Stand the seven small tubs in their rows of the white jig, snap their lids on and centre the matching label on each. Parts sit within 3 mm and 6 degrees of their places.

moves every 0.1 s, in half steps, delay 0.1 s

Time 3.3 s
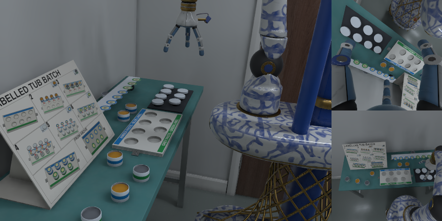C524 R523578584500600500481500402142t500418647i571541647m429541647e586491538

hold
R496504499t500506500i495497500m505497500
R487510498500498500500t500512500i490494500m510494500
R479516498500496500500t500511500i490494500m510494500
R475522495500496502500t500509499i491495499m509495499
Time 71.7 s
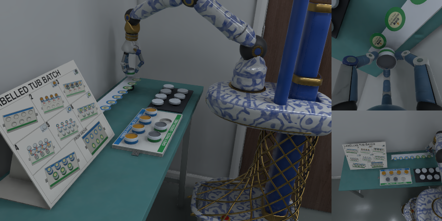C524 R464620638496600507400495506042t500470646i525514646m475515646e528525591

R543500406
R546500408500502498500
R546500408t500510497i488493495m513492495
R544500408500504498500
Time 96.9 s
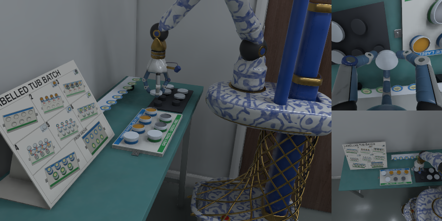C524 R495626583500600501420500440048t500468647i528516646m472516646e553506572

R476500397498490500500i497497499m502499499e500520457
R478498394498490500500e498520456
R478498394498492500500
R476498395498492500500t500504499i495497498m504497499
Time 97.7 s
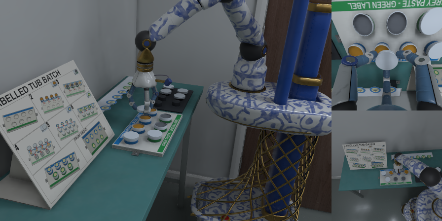C524 R485626536500600501428501430049t500468647i528516646m472516646e551517551

R487500443498496500500m504497499
R492500471t500504499i495496499
Rt500506498i493495497m506496498
Rt500507498i492494497m508496498
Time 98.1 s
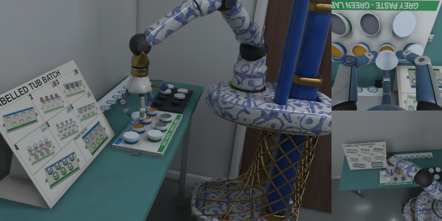C524 R482626522500600501431501428049t500468646i528516646m472516646e549523546

hold
R500502500t500508498i491494497m508495497e503502495
R502518502e500510492
R502534502
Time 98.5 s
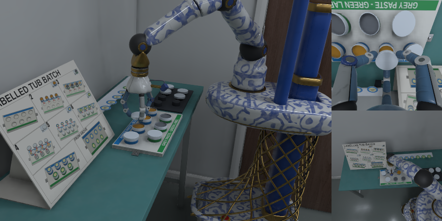C524 R482626522500600500431500428048t500468646i528516646m472516646e549523546

R500538502t500507498i492494497m507496498
R500534502
R500526502
R500518500t500505498i494496498m505497498
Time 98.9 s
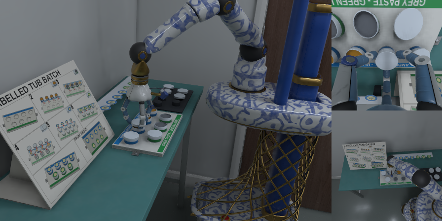C524 R482634523500600500431500428048t500468646i528516646m472516646e547527545

R500510500t500502500i498499500m502499500
R500504500t500499500i501500500m499500500
Rt500499500i501501500m499501500
Rt500498500i501501500m498501500
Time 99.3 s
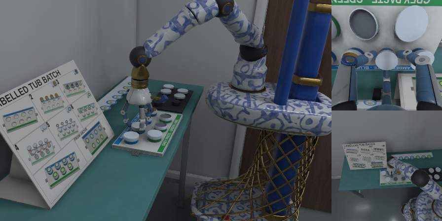C524 R482637523500600500431500428051t500467647i529516646m471517646e546528544

Rt500498500i502501500m498501500
Rt500494500i505503500m495503500
Rt500494500i505503500m495503500
hold
R500490502t500498500
